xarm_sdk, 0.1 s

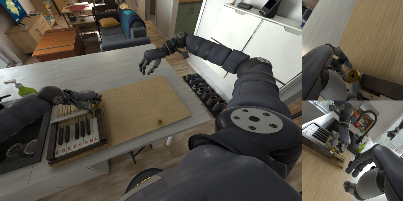R 520 -281 1132, 11 42 -90, 24 87 43, 14, tips 15 32 124, 24 61 125, 6 61 126, -10 40 66, -21 39 59. L 569 15 996, -1 -1 -100, -54 84 0, 16, tips 17 -25 106, 17 -69 108, 7 -43 74, -10 -40 66, -21 -39 59. Base. Camera 113 -42 1498, 51 -34 -79, -55 -83 0
right.set_servo_cartesian([519.6, -281.3, 1132.2, 154.4, 0.0, 164.7])
right.set_gripper_position(125)
right.move_thumb(15.2, 31.9, 124.2)
right.move_index(23.6, 60.8, 125.4)
right.move_middle(5.9, 61.3, 125.7)
right.move_ring(-10.1, 40.5, 65.6)
right.move_little(-21.1, 39.5, 59.0)
left.set_servo_cartesian([568.8, 14.8, 996.4, -179.9, -0.7, -147.4])
left.set_gripper_position(146)
left.move_thumb(17.4, -24.5, 106.5)
left.move_index(17.4, -68.8, 108.2)
left.move_middle(6.5, -43.1, 74.0)
left.move_ring(-9.7, -40.4, 65.8)
left.move_little(-21.5, -39.0, 58.6)
base.move(0.0, 0.0, 0.0)

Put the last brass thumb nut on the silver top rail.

right.set_servo_cartesian([519.5, -281.3, 1132.3, 154.4, 0.0, 164.7])
right.set_gripper_position(127)
right.move_thumb(15.2, 32.2, 124.9)
right.move_index(23.4, 60.4, 125.2)
right.move_middle(5.9, 61.4, 125.7)
right.move_little(-20.8, 39.5, 59.1)
left.set_servo_cartesian([556.2, 1.0, 1009.1, -179.9, -0.7, -146.9])
left.set_gripper_position(147)
left.move_thumb(17.4, -25.0, 107.3)
left.move_index(17.4, -68.5, 108.1)
left.move_middle(6.5, -43.1, 74.1)
left.move_ring(-9.7, -40.4, 65.9)
left.move_little(-21.3, -39.0, 59.3)
